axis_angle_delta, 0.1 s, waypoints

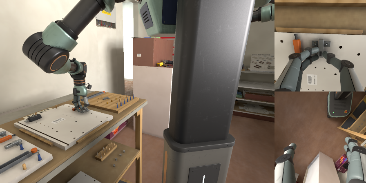R 351 -380 280, 0 0 -100, 0 100 0, 126, tips 0 -75 146, 12 74 147, -12 74 147. L 329 447 51, 3 4 -100, -63 -78 -5, 8, tips 0 14 145, 12 -12 146, -12 -11 146. Base. Camera -498 266 393, 94 -16 -29, -17 -99 0

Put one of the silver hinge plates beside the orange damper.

right position: -0.1 0.0 -0.1; rotation: -0.06 -1.00 -0.01 0.1
left position: 0.0 0.0 0.0; rotation: 0.73 -0.43 -0.53 0.1; gripper: 0.0; thumb: 0.0 0.1 0.0; index: 0.0 -0.1 0.0; middle: 0.0 -0.1 0.0
base: 0.0 0.0 0.0
